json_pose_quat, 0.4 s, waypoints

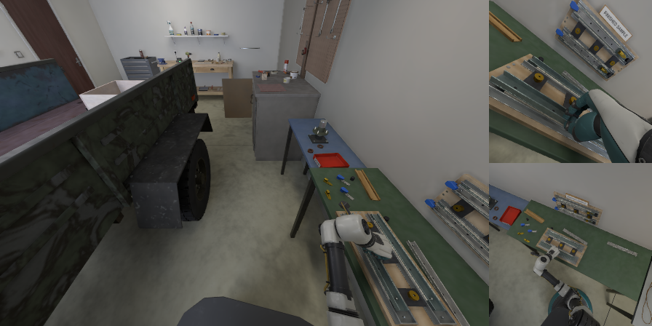R 425 -385 52, 2 -15 -99, 14 -98 15, 0, tips 15 42 123, 24 53 125, 7 54 125, -10 43 56, -22 41 51. Base. Camera 75 13 698, 75 16 -64, 20 -98 0
{"arm": {"position": [0.425, -0.385, 0.052], "rotation": [0.075, 0.995, 0.070, 0.005], "gripper": 0.000, "thumb": [0.015, 0.042, 0.123], "index": [0.024, 0.053, 0.125], "middle": [0.007, 0.054, 0.125], "ring": [-0.010, 0.043, 0.056], "little": [-0.022, 0.041, 0.051]}, "base": [0.000, 0.000, 0.000]}

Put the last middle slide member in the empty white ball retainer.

{"arm": {"position": [0.426, -0.389, 0.049], "rotation": [0.123, 0.990, 0.070, 0.016], "thumb": [0.022, 0.079, 0.102], "index": [0.018, 0.030, 0.113], "middle": [0.004, 0.032, 0.110], "little": [-0.021, 0.041, 0.051]}}
